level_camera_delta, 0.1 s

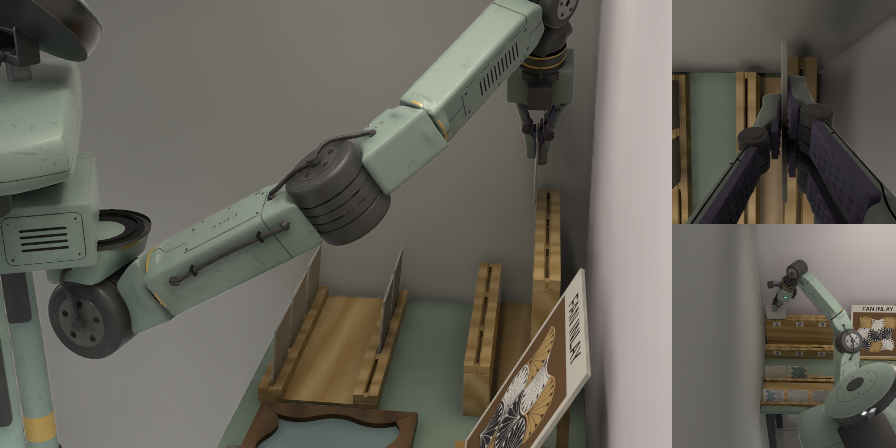R 265 459 1466, 7 91 40, 98 0 -18, 2. Base. Camera 733, -1 36 93, 100 3 0

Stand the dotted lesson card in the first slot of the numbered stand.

R511505498500501499498 B500500500
